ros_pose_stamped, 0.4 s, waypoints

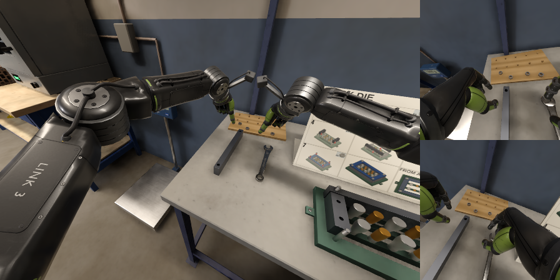R 582 -199 128, 17 30 -94, 87 -50 0, 15, tips 15 26 124, 15 68 125, 6 44 74, -10 40 66, -22 39 59. L 656 -93 127, -1 -34 -94, -100 0 0, 16, tips 15 -25 125, 15 -69 126, 7 -43 74, -10 -40 66, -22 -40 59. Base. Camera 115 0 442, 78 0 -63, 0 -100 0
right_pose: {position: {x: 0.5823, y: -0.1985, z: 0.1280}, orientation: {x: -0.853, y: -0.491, z: -0.150, w: 0.089}}
right_gripper: {position: 0.0154}
right_thumb: {thumb_x: 0.0148, thumb_y: 0.0256, thumb_z: 0.1241}
right_index: {index_x: 0.0153, index_y: 0.0684, index_z: 0.1249}
right_middle: {middle_x: 0.0058, middle_y: 0.0436, middle_z: 0.0739}
right_ring: {ring_x: -0.0100, ring_y: 0.0404, ring_z: 0.0659}
right_little: {little_x: -0.0217, little_y: 0.0391, little_z: 0.0594}
left_pose: {position: {x: 0.6558, y: -0.0927, z: 0.1270}, orientation: {x: 0.696, y: -0.698, z: 0.119, w: 0.122}}
left_gripper: {position: 0.0162}
left_thumb: {thumb_x: 0.0149, thumb_y: -0.0248, thumb_z: 0.1249}
left_index: {index_x: 0.0152, index_y: -0.0687, index_z: 0.1256}
left_middle: {middle_x: 0.0066, middle_y: -0.0433, middle_z: 0.0736}
left_ring: {ring_x: -0.0099, ring_y: -0.0404, ring_z: 0.0658}
left_little: {little_x: -0.0217, little_y: -0.0396, little_z: 0.0591}
base: {forward: 0.0000, left: 0.0000, turn_left: 0.000}

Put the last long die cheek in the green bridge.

right_pose: {position: {x: 0.5789, y: -0.1998, z: 0.1302}, orientation: {x: -0.853, y: -0.491, z: -0.153, w: 0.089}}
right_gripper: {position: 0.0157}
right_thumb: {thumb_x: 0.0146, thumb_y: 0.0253, thumb_z: 0.1241}
right_index: {index_x: 0.0151, index_y: 0.0684, index_z: 0.1247}
right_middle: {middle_x: 0.0066, middle_y: 0.0440, middle_z: 0.0737}
right_ring: {ring_x: -0.0100, ring_y: 0.0402, ring_z: 0.0653}
right_little: {little_x: -0.0214, little_y: 0.0392, little_z: 0.0595}
left_pose: {position: {x: 0.6526, y: -0.0939, z: 0.1294}, orientation: {x: 0.697, y: -0.696, z: 0.123, w: 0.119}}
left_gripper: {position: 0.0160}
left_thumb: {thumb_x: 0.0146, thumb_y: -0.0243, thumb_z: 0.1250}
left_index: {index_x: 0.0151, index_y: -0.0684, index_z: 0.1255}
left_middle: {middle_x: 0.0065, middle_y: -0.0438, middle_z: 0.0733}
left_ring: {ring_x: -0.0099, ring_y: -0.0401, ring_z: 0.0654}
left_little: {little_x: -0.0214, little_y: -0.0395, little_z: 0.0584}
base: {forward: 0.0198, left: 0.0101, turn_left: 0.048}
